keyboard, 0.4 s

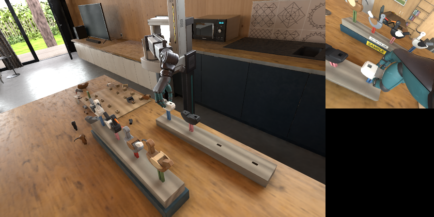R -36 479 783, 16 97 -18, -75 0 -67, 30, tips 15 24 122, 24 69 123, 6 69 123, -8 29 64, -17 31 56. Base. Camera 1541, -6 54 84, 99 11 0

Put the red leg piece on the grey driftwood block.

> z14 thumb 0 -6 0 index 0 7 0 middle 0 7 0 ring -1 1 7 little -2 1 8
